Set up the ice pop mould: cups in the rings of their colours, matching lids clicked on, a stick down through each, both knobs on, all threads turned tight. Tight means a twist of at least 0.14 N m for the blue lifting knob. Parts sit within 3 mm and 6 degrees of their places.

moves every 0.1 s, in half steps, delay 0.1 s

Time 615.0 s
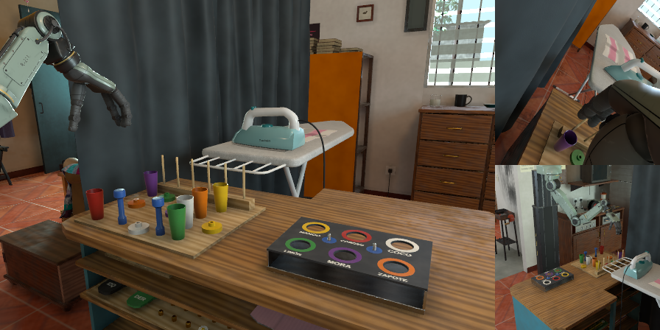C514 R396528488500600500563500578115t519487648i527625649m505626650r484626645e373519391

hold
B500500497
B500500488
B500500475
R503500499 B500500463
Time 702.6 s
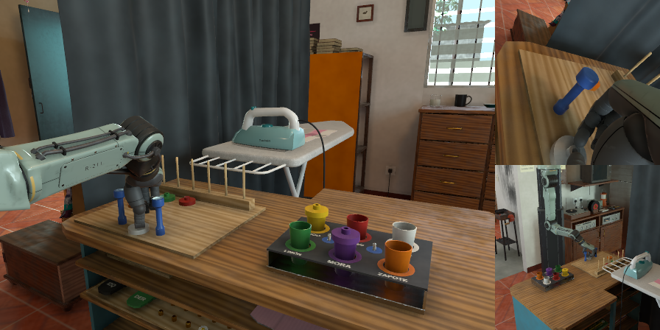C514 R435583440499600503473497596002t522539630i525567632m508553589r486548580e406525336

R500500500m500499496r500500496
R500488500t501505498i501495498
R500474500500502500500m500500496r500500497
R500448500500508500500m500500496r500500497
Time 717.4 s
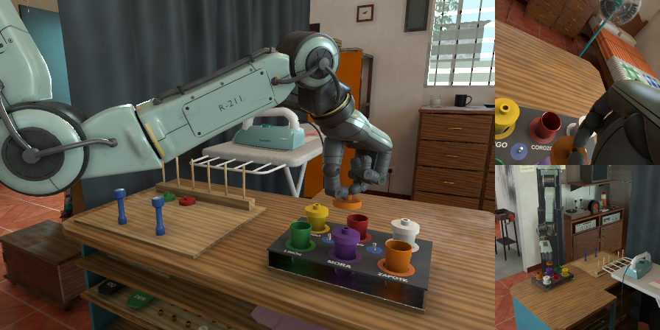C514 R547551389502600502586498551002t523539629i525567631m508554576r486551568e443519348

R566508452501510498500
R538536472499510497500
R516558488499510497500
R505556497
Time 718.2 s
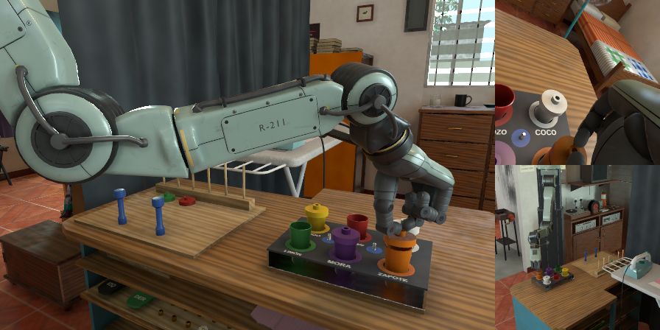C514 R563562377503600501591497541002t523539629i525567631m508554576r486551568e451515346

hold
hold
R500502500504500499500
R500506500507500498500
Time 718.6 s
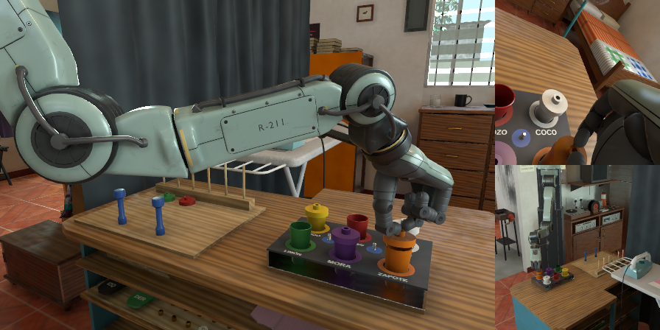C514 R563562378503600501591497541002t523539629i525567631m508554576r486551568e451515346

R500510500507500498500
R500514500
R500516500
R500520500
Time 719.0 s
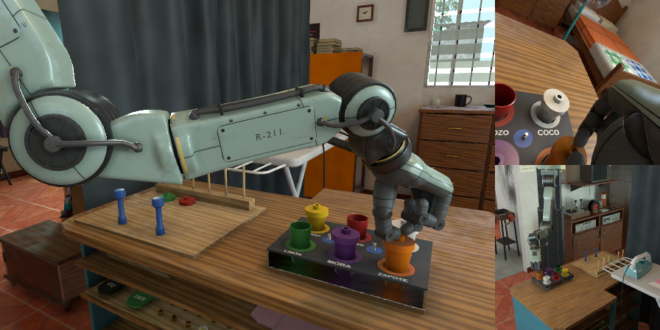C514 R563565378504600505591494541002t523539629i525567631m508554576r486551568e450516345

R498524499
R496534499
R496546499
R496552501t500505499
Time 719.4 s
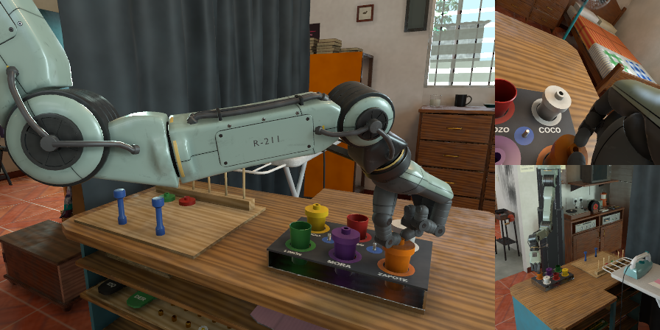C514 R563568377505600506591493540003t522539628i525567630m508554576r486551568e450516345

R496554501
R493560502
R493562502
R496560501
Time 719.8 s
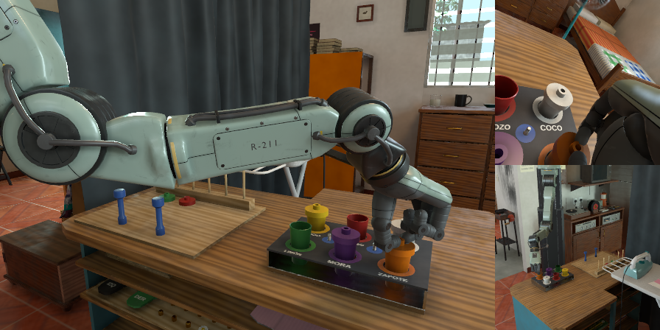C514 R563569377506600506591492540003t522539626i525568629m508554576r486551568e450516345

R496552501
R495544503
R497528503
R497512501
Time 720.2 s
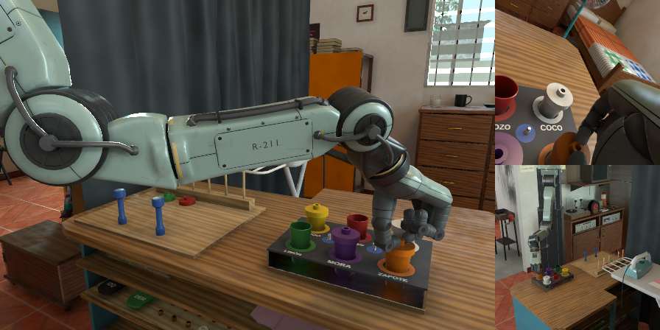C514 R563568377505600506591493540003t522539626i525568629m508554576r486551568e450516345

R499502502
R499498502
R497498501
hold
